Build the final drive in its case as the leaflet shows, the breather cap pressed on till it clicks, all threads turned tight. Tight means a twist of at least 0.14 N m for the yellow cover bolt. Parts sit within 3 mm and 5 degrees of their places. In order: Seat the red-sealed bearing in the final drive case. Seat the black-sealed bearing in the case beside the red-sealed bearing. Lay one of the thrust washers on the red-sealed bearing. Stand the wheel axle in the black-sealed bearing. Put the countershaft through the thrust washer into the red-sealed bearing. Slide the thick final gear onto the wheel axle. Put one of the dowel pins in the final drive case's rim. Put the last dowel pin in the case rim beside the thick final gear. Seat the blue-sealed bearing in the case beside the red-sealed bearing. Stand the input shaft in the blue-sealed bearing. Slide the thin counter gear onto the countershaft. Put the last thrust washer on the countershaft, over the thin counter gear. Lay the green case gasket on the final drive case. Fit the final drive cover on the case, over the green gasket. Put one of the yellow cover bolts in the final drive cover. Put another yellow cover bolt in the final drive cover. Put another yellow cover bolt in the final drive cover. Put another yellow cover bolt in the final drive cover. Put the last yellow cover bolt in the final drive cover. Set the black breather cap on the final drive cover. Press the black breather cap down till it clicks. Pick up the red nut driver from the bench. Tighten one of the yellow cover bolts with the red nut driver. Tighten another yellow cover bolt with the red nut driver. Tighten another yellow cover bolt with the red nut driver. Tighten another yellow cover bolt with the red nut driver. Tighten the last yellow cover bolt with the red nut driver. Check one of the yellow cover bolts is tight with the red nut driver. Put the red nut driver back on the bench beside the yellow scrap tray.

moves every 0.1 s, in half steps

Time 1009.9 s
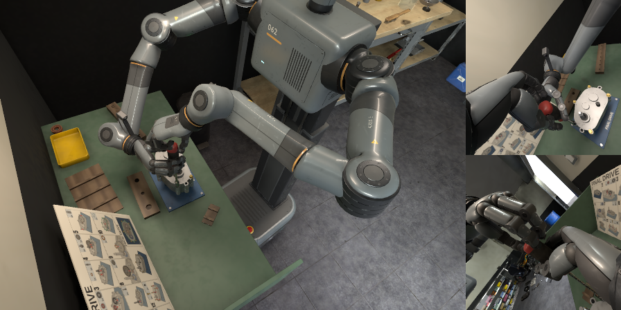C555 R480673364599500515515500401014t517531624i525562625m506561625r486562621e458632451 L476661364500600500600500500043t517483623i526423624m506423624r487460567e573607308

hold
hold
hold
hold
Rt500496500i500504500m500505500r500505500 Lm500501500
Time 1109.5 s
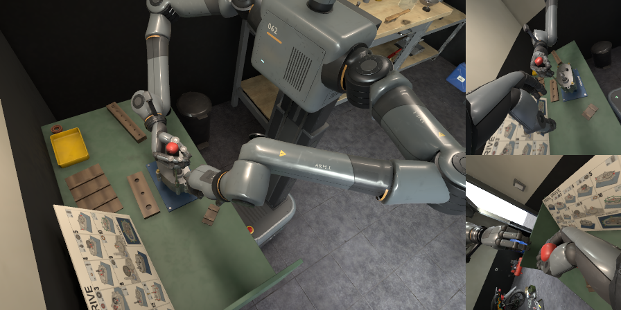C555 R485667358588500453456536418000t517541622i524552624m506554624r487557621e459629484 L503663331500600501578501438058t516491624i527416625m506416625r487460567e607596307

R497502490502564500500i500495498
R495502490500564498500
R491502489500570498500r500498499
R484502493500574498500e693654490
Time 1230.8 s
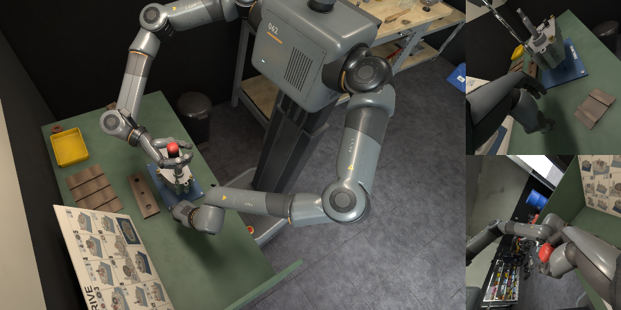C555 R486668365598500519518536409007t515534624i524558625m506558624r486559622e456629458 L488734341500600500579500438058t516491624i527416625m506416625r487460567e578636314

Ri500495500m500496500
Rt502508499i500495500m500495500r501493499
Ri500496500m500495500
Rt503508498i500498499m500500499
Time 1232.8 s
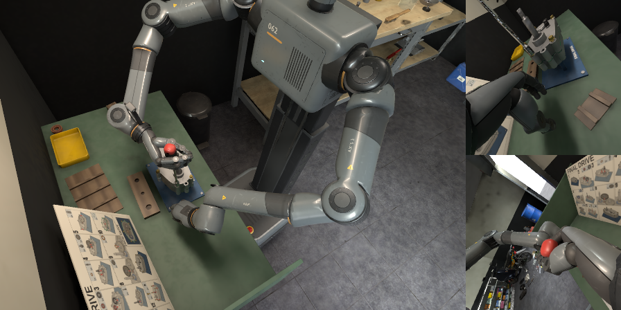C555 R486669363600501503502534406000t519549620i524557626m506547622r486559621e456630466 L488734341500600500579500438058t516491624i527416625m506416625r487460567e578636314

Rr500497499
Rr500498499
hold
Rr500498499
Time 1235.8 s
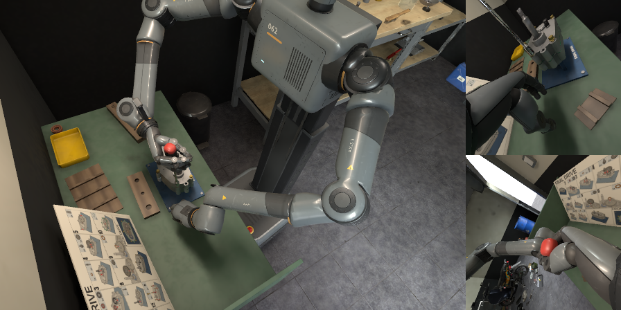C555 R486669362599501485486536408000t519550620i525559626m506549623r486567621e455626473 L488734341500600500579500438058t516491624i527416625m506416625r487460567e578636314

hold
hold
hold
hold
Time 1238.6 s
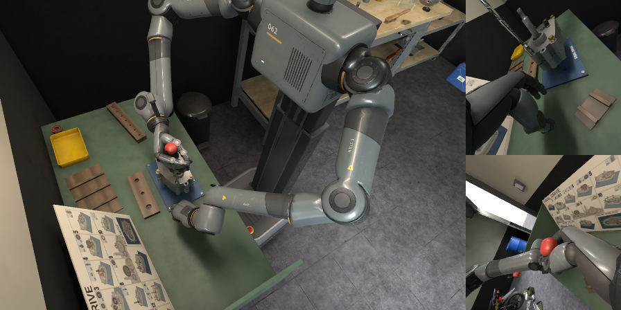C555 R486669359591501458460535415000t519550620i524559626m506549623r486568621e458629483 L488734341500600500579500438058t516491624i527416625m506416625r487460567e578636314

R502498496504516496500
R501498492504532496500
R502498494504538496500
R500496496504536494500
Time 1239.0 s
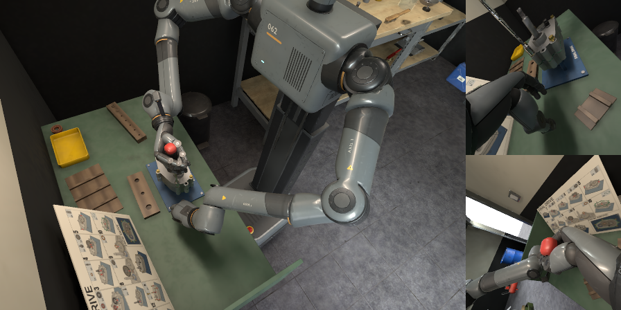C555 R485669357582501443446535424000t519550620i524559626m506549623r486568621e463637489 L488734341500600501579500438058t516491624i527416625m506416625r487460567e578636314

R500496498504524494500
hold
hold
hold
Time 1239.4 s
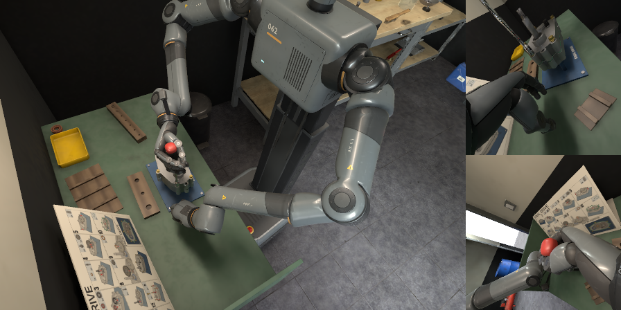C555 R484669356576501435439536429000t519550620i524558626m506549623r486568621e468642492 L488734341500600500579500438058t516491624i527416625m506416625r487460567e578636314

hold
hold
hold
hold
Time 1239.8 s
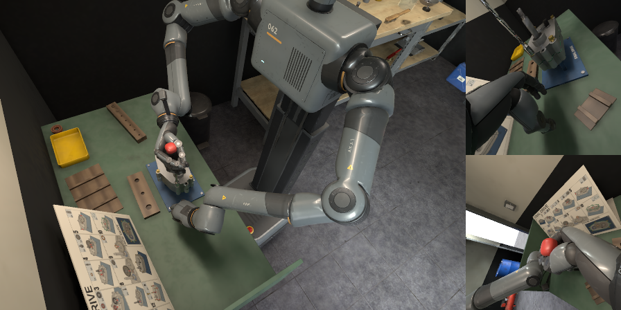C555 R484669356576501435439536429000t519550620i524559626m506549623r486568621e468642492 L488734341500600500579500438058t516491624i527416625m506416625r487460567e578636314

R504498500502502496500r500499500
hold
hold
hold
hold
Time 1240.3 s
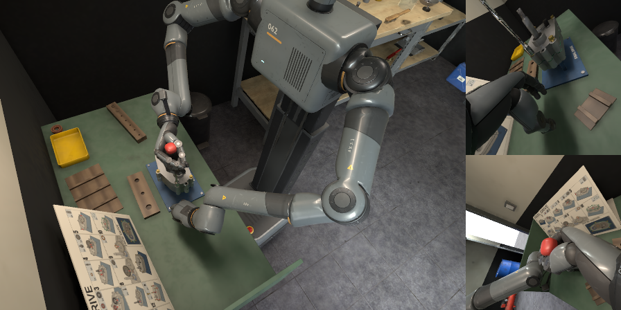C555 R484669356576501434438536430000t519550620i525559626m506549623r485569621e468643492 L488734341500600500579500438058t516491624i527416625m506416625r487460567e578636314

hold
R504498498502516496500
R502498494502532496500
R500496496502538494500
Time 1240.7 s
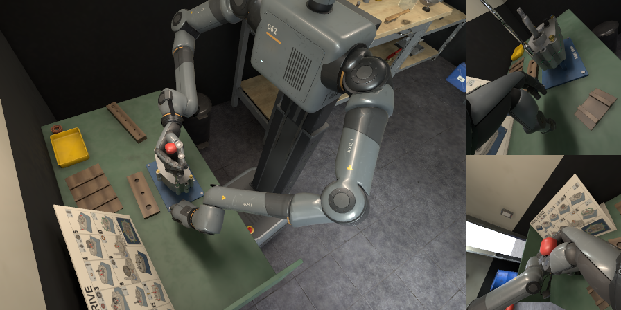C555 R484669355566501424429535439000t519550620i524559626m506549623r485568621e475650494 L488734341500600500579500438058t516491624i527416625m506416625r487460567e578636314

R496496496502536494500
R498498498502524494500
R502498498
R502498498
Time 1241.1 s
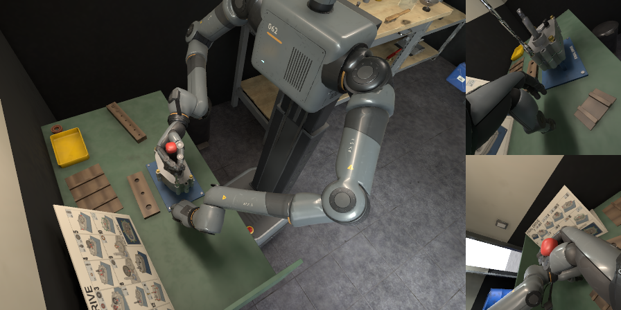C555 R482669354555502417422536449000t519550620i524559626m506549623r485569621e486661495 L488734341500600500579500438058t516491624i527416625m506416625r487460567e578636314

hold
R504498502500502494500
Ri499486495
hold
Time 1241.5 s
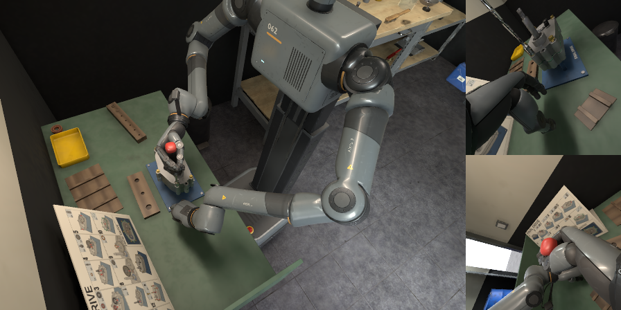C555 R482669354555501416422536449000t519550620i524559626m506549623r485569621e487661495 L488734341500600500579500438058t516491624i527416625m506416625r487460567e578636314

hold
hold
hold
hold
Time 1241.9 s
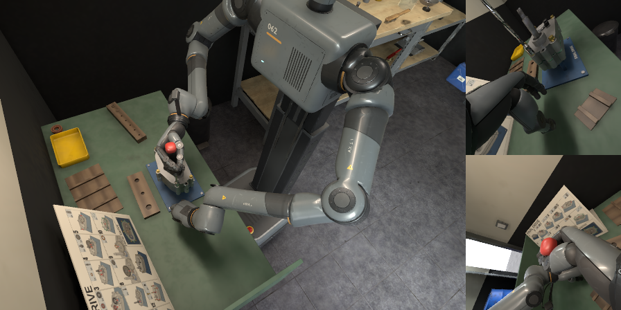C555 R482669354555501416422536449000t519550620i524558626m506549623r485569621e487661495 L488734341500600500579500438058t516491624i527416625m506416625r487460567e578636314

hold
hold
R502496498502516496500
R498496496502532494500
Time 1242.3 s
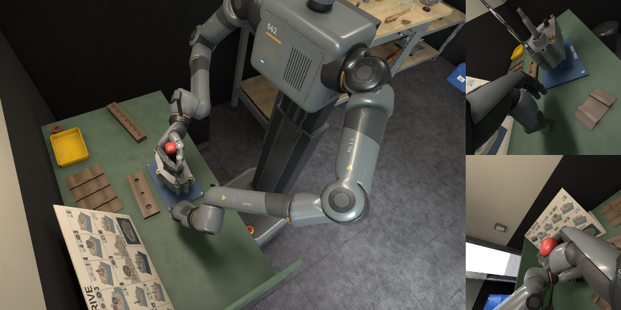C555 R482669353549501413418536455000t519550620i524558626m506549623r485568621e490664495 L488734341500600500579500438058t516491624i527416625m506416625r487460567e578636314

R496498496500538494500
R496498496500536496500e609552468
R498498498500524494500
hold
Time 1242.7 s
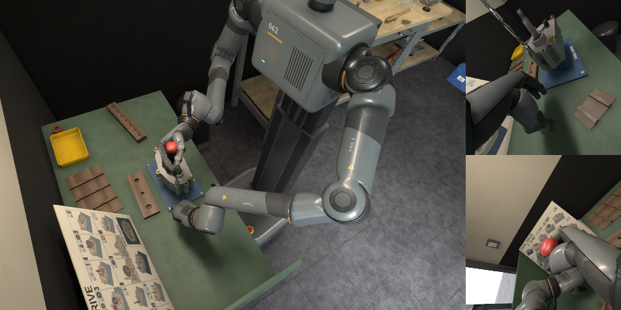C555 R480669353530502405411535472000t519550620i524558626m506549623r485569621e510674490 L488734341500600500579500438058t516491624i527416625m506416625r487460567e578636314

hold
hold
hold
hold
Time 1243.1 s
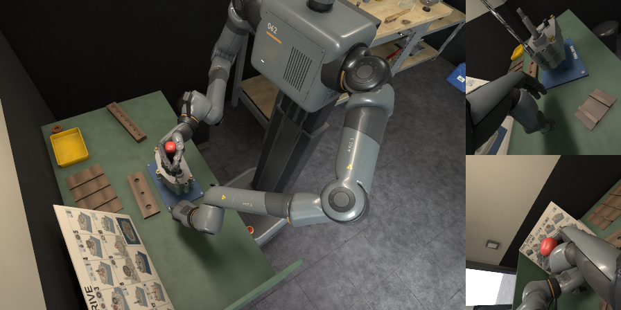C555 R480669353530501405411536472000t519550620i524558626m506549623r485569621e511674490 L488734341500600500579500438058t516491624i527416625m506416625r487460567e578636314

hold
hold
R500498498500518494500
R496498498500534494500
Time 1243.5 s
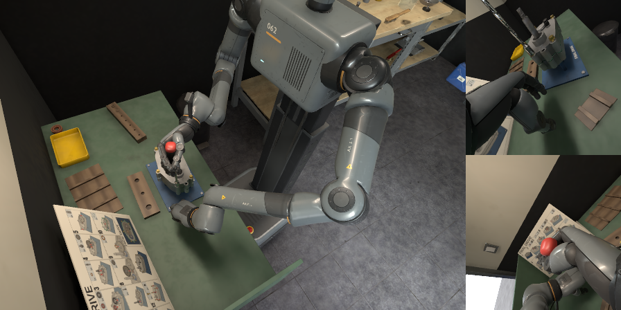C555 R478669352522501403409536480000t519550620i524559626m506549623r485569621e515676488 L487734341500600500579500438058t516491624i527416625m506416625r487460567e578636314

R496496498500538496500e620522445
R496496498500536496500
R498498498498524496500
hold
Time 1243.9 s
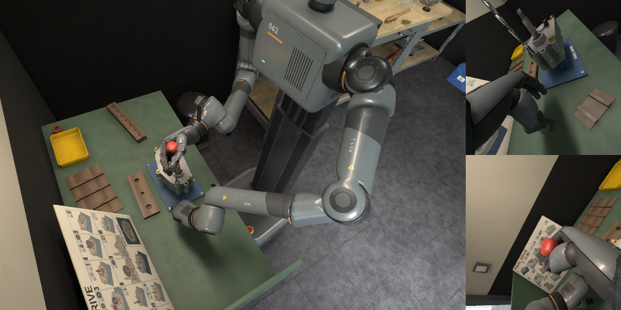C555 R477669352503502400406535498000t519550620i524558626m506549623r485569621e537678478 L488734341500600500579500438058t516491624i527416625m506416625r487460567e578636314

hold
hold
hold
hold
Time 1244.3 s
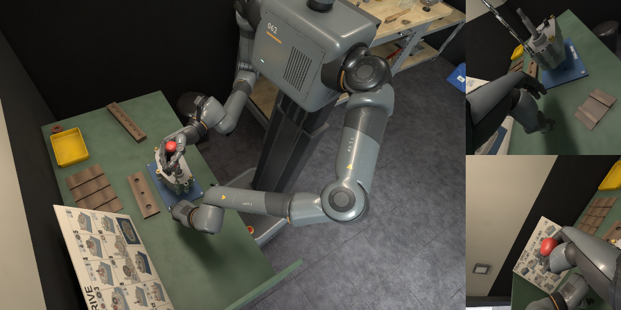C555 R477669352503501400406535498000t519550620i524558626m506549623r485569621e538678478 L488734341500600500579500438058t516491624i527416625m506416625r487460567e578636314

hold
hold
hold
R502498500
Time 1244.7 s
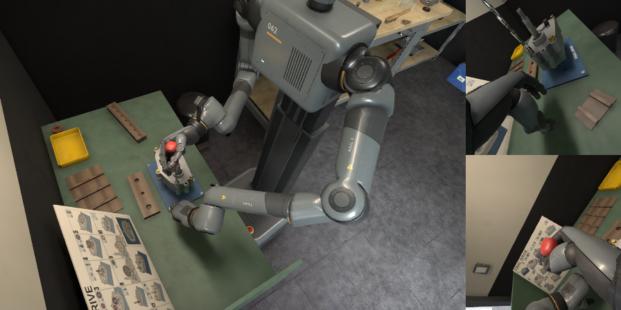C555 R477669352503501400406535498000t519550620i524559626m506549623r485569621e538678478 L488734341500600500579500438058t516491624i527416625m506416625r487460567e578636314

hold
Rt499500500i499488496m500502500
R504498498500500498500t498490503i500497498m500509502r500499500
R504498500500496502500t498479504i501507499m500515502r500501500
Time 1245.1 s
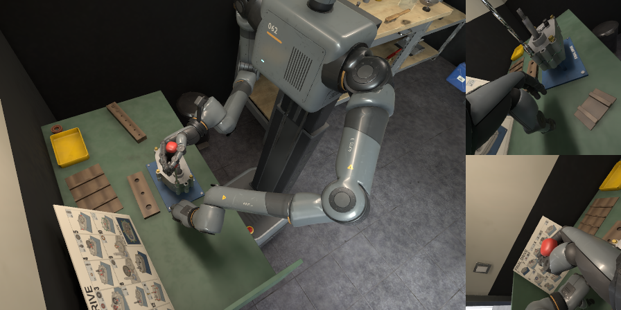C555 R477669352504501400406534497000t519546621i525559626m506553623r486568621e537678478 L488734341500600500579500438058t516491624i527416625m506416625r487460567e578636314

R506498500500490506500t498476503i501511499m500514501
R506500502497478508500i501511500m500513501r500501500e431498539
R508500503497462508500m500507500
R510500505499446508500e342466568
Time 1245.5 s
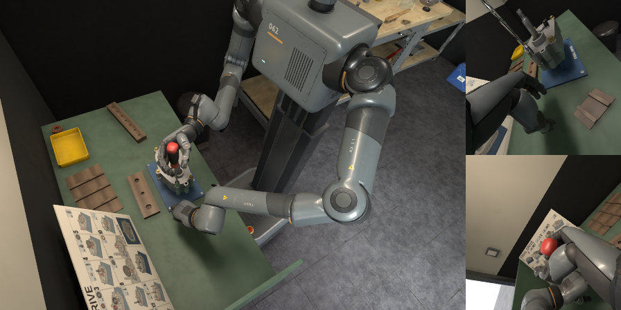C555 R480669352525500403407528476027t517525623i526569625m506568625r485569621e523678485 L488734341500600500579500438058t516491624i527416625m506416625r487460567e578636314

R516500507500434506500e315434564
R517500509498428504500
R515500513500428502500
R509500515502430500500
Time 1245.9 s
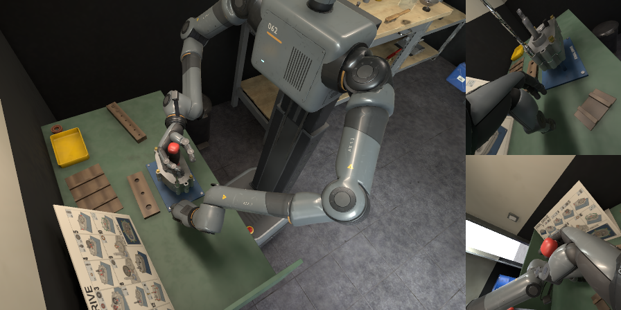C555 R486669355570500429431526432028t517524623i526569625m506569624r485569621e482658494 L488734341500600500579500438058t516491624i527416625m506416625r487460567e578636314

R503500516502432500500
R499500518504432500500e397372430
R501498518504432500500t500502500i500496499m500498500r500498500e430406417
R502500520506428498500t500504500i499493499m500495500r500495500e451432404
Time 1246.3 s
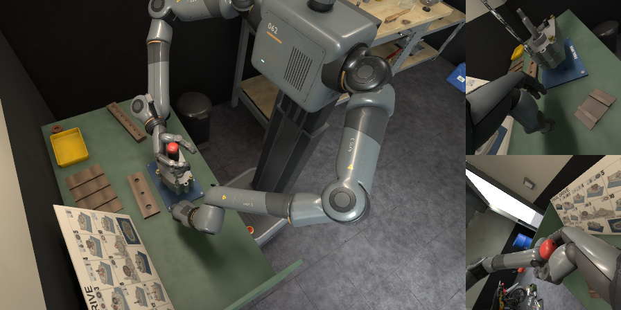C555 R487668360596499471472527408026t517525623i525567625m506568624r486568621e459631481 L488734341500600500579500438058t516491624i527416625m506416625r487460567e578636314

R502500520510424499500e466452389
R501500518512432501500t500504500m500495500r500495500
R499500512510444503500i500496500m500495500r500495500
R501500508510466503500t500503500m500495500r500495500
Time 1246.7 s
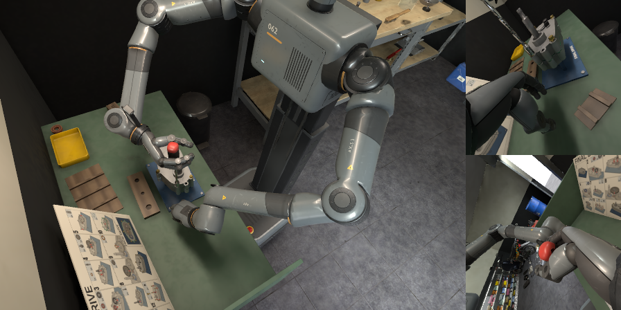C555 R487668365599500515515534407016t517529623i525561624m506562624r486562621e454624460 L488734341500600500579500438058t516491624i527416625m506416625r487460567e578636314

R504500504510486503500t500503500i500497500m500495500r500495500
Rt500503500i500496500m500495500r500495500
Rt500503500m500495500r500495500
R502500500500502500500t500504500i500496500m500495500r501494500
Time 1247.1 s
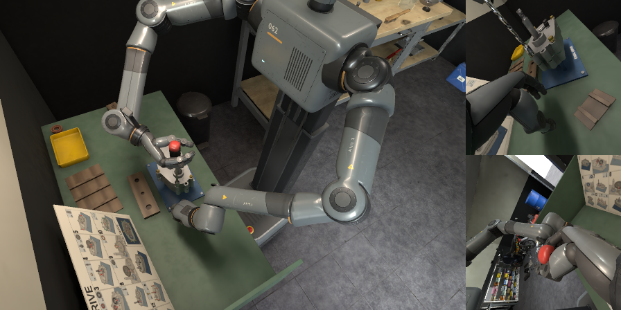C555 R487668366598500518517537409009t516531623i524557624m506556625r486558622e454623457 L488734341500600500579500438058t516491624i527416625m506416625r487460567e578636314

R502502498502504500500i500496500m500495500r501494499
R502502498502510500500t500505500i500496500r501494499
R500502498502520502500t500506500i500496500
R500502498502528502500
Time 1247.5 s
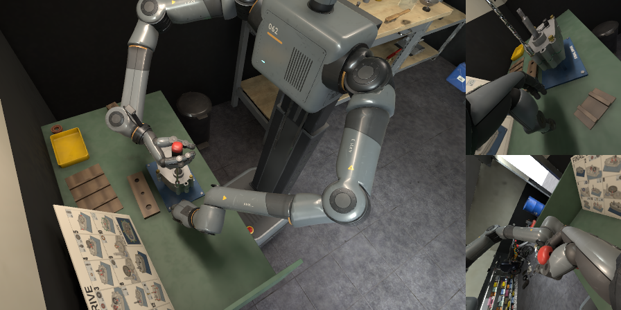C555 R488668364600500508507536407003t515532624i524553625m506551625r487555622e454623461 L488734340500600501579500438058t516491624i527416625m506416625r487460567e578636314

R500504496504534500500t501504499i500499500m500499500r501494499
R500504494504534498500t503510497i500497499m500498499r500496499
R500502494504530498500t504516495i500494497m500495498r500495499
R502502496504520498500t504518495i499493497
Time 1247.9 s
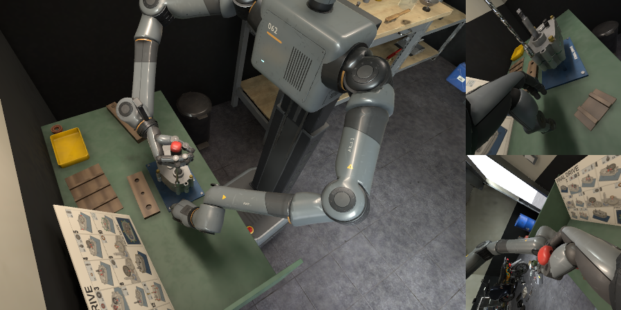C555 R487668362599502486486537408000t515537623i524548623m506549624r487554622e454623471 L488734341500600500579500438058t516491624i527416625m506416625r487460567e578636314

Rm500498499
hold
hold
R508502505i500497499
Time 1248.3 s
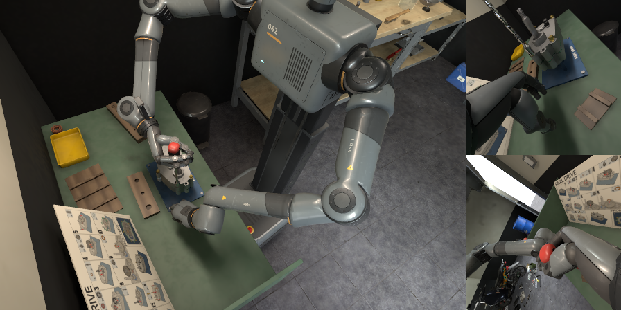C555 R487668361599504484484536408000t515540622i524548623m506552625r487555622e454623472 L488734341500600500579500438058t516491624i527416625m506416625r487460567e578636314

hold
hold
hold
hold
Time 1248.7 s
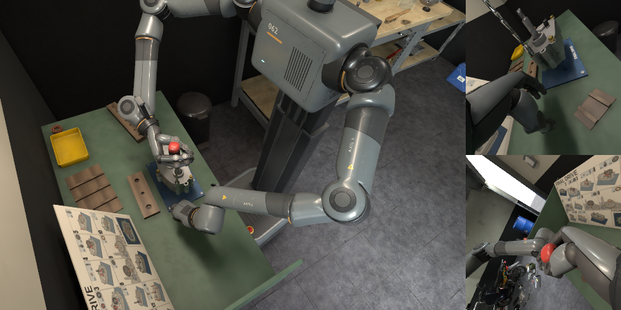C555 R487668361599503484484536408000t515541621i524549624m506553626r487556622e454623472 L488734341500600500579500438058t516491624i527416625m506416625r487460567e578636314

Rr500495498
Rm500494497r501494499
Rm500496498
hold
